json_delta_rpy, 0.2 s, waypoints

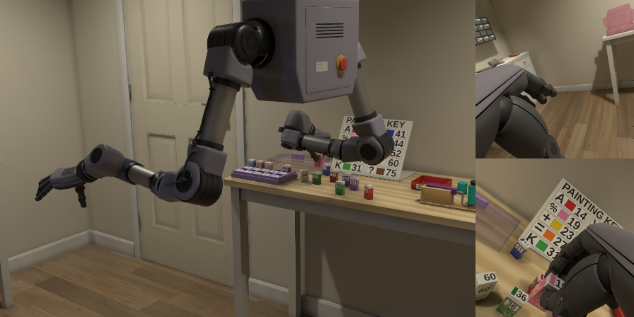R 265 -454 117, 3 -31 -95, 3 -95 31, 13, tips 15 31 125, 22 60 126, 5 60 126, -12 41 58, -27 38 53. L 532 435 123, 49 -8 -87, -72 -60 -34, 96, tips 15 12 123, 26 -105 124, 5 -106 125, -16 -106 122, -40 -102 103. Base. Camera -896 1216 572, 67 -71 -22, -73 -68 -3

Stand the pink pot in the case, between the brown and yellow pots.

{"right": {"position": {"x": 55.6, "y": -0.3, "z": 3.2}, "rotation": {"roll": -1.7, "pitch": -1.5, "yaw": 1.5}, "grip": 0.00, "thumb": {"thumb_x": 2.0, "thumb_y": 19.0, "thumb_z": -6.0}, "index": {"index_x": -0.9, "index_y": -9.4, "index_z": -3.0}, "middle": {"middle_x": 0.0, "middle_y": -8.4, "middle_z": -3.1}, "ring": {"ring_x": 0.1, "ring_y": 0.2, "ring_z": -0.3}, "little": {"little_x": 0.1, "little_y": 0.5, "little_z": -1.4}}, "left": {"position": {"x": 0.5, "y": 0.1, "z": 0.3}}, "base": {"forward": -0.2, "left": 0.0, "turn_left": 0.0}}
